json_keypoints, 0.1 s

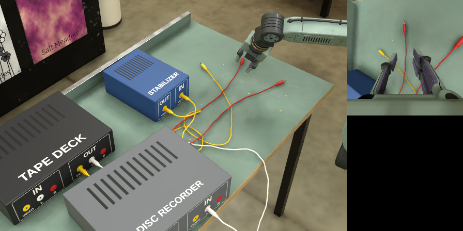R 651 -366 92, 37 -35 -86, -92 0 -40, 40. Base. Camera 322 845 1038, 32 -64 -70, -90 -44 -1
{"arm": {"points": [606.7, -324.3, 195.1, 678.4, -366.3, 103.6, 623.8, -366.2, 80.0]}, "base": [0.0, 0.0, 0.000]}

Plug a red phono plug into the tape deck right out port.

{"arm": {"points": [607.7, -352.5, 191.7, 679.0, -392.4, 98.9, 623.5, -400.0, 78.7]}, "base": [0.1, 0.0, 0.000]}
